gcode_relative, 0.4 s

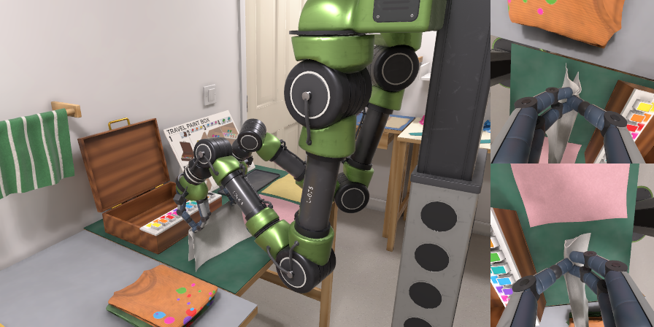R 462 -17 122, 0 0 -100, -100 6 0, 0, tips 0 -8 142, 12 5 142, -12 0 145. L 465 176 121, 0 0 -100, 99 15 0, 0, tips 0 1 140, 12 -8 143, -12 -3 146. Base. Camera -167 873 640, 52 -78 -34, -84 -54 -2

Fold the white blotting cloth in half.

T1 G91 G1 X24.8 Y-0.6 Z25.5
T2 G91 G1 X24.3 Y0.5 Z25.1
